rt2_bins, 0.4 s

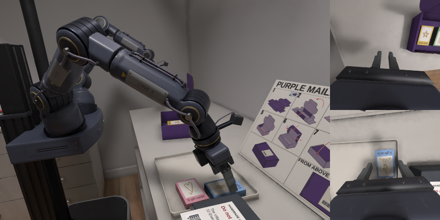R 564 -544 53, 34 2 -94, 7 -100 0, 75. L 510 220 167, 21 -3 -98, -14 -99 0, 20. Base. Camera 355 -976 387, 14 95 -28, 98 -17 -8

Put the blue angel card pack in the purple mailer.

0 128 128 114 128 129 128 134 128 128 128 128 128 128 208 128 128 128
